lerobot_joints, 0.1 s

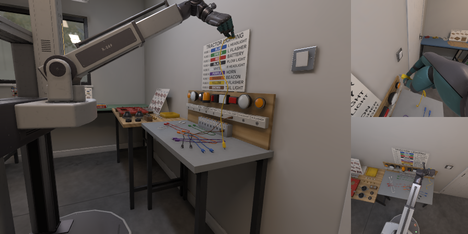R joints -3 120 191 -32 -79 89, 786 -49 1321, 61 12 -78, 20 -98 1, 0, tips 16 39 122, 16 60 122, 7 33 70, -8 29 64, -17 31 57. Torso joints 634. Base. Camera 334 -853 1074, 23 96 -17, 97 -23 2
{"j1.pos": -3.2, "j2.pos": 119.9, "j3.pos": 191.1, "j4.pos": -32.4, "j5.pos": -78.8, "j6.pos": 89.0, "grip.pos": 0, "thumb_x.pos": 16.4, "thumb_y.pos": 38.6, "thumb_z.pos": 121.7, "index_x.pos": 16.0, "index_y.pos": 60.1, "index_z.pos": 121.9, "middle_x.pos": 7.1, "middle_y.pos": 32.9, "middle_z.pos": 70.2, "ring_x.pos": -7.7, "ring_y.pos": 28.6, "ring_z.pos": 64.1, "little_x.pos": -17.0, "little_y.pos": 31.0, "little_z.pos": 56.6, "t1.pos": 633.6, "forward.pos": 0.0, "left.pos": 0.0, "turn_left.pos": 0.0}

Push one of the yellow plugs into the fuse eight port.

{"j1.pos": -6.4, "j2.pos": 118.4, "j3.pos": 153.0, "j4.pos": -34.5, "j5.pos": -79.3, "j6.pos": 92.1, "grip.pos": 0, "thumb_x.pos": 18.4, "thumb_y.pos": 52.5, "thumb_z.pos": 115.8, "index_x.pos": 18.0, "index_y.pos": 46.1, "index_z.pos": 117.9, "middle_x.pos": 7.1, "middle_y.pos": 32.7, "middle_z.pos": 70.5, "ring_x.pos": -7.9, "ring_y.pos": 29.0, "ring_z.pos": 63.1, "little_x.pos": -16.5, "little_y.pos": 31.2, "little_z.pos": 57.5, "t1.pos": 633.6, "forward.pos": 0.1, "left.pos": 0.0, "turn_left.pos": 0.0}
